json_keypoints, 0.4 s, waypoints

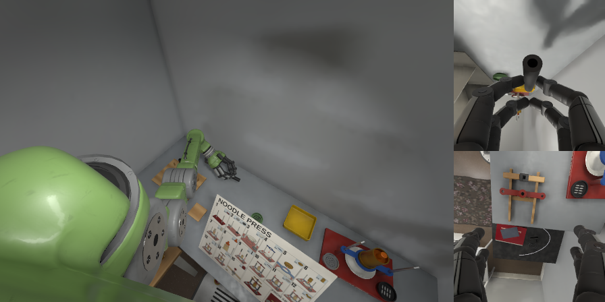R 206 -560 262, 0 0 -100, 100 1 0, 126, tips 18 -74 147, 18 74 147, -18 74 147, -18 -74 147. L 533 238 101, -1 -76 -64, 100 -2 0, 12, tips 18 15 146, 18 -14 146, -18 -7 144, -18 7 144. Base. Head 28 50. Camera 101 36 860, 56 30 -77, 47 -88 0
{"right": {"points": [206.0, -560.1, 381.9, 132.9, -561.1, 262.0, 279.0, -559.7, 261.9], "thumb": [18.4, -73.9, 146.7], "index": [18.4, 73.7, 146.7], "middle": [-18.4, 73.7, 146.7], "ring": [-18.4, -73.7, 146.7]}, "left": {"points": [534.3, 330.0, 177.9, 548.9, 238.0, 100.6, 516.6, 238.5, 100.6], "thumb": [18.0, 14.5, 146.4], "index": [18.4, -13.8, 146.0], "middle": [-18.4, -7.1, 144.1], "ring": [-18.4, 7.5, 143.7]}, "base": [0.0, 0.0, 0.000], "head": [0.488, 0.875]}

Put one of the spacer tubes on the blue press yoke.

{"right": {"points": [206.3, -559.4, 385.6, 132.8, -560.8, 265.9, 278.9, -559.1, 265.3], "index": [18.4, 73.6, 146.7], "middle": [-18.4, 73.6, 146.7], "ring": [-18.4, -73.6, 146.7]}, "left": {"points": [533.7, 329.4, 181.6, 542.7, 237.7, 104.1, 522.7, 237.9, 104.1], "thumb": [18.0, 8.3, 144.1], "index": [18.4, -5.0, 142.7], "middle": [-18.4, -5.8, 143.3], "ring": [-18.4, 6.8, 143.1]}, "base": [0.6, -0.2, 0.000], "head": [0.486, 0.875]}
